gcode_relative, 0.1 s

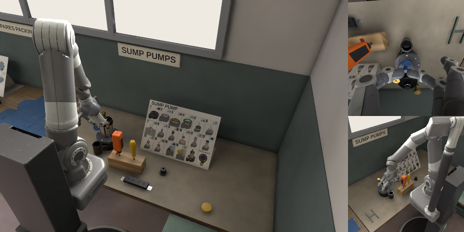R 407 161 208, 19 -2 -98, 9 100 0, 4, tips 0 -16 158, 30 96 176, 0 12 160, -30 102 174. Base. Camera -397 -571 1029, 76 28 -59, 37 -93 4

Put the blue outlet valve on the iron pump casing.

G91 G1 X-4.9 Y0.5 Z-20.6 A-0.1 B-0.2 C-0.2 S0.1
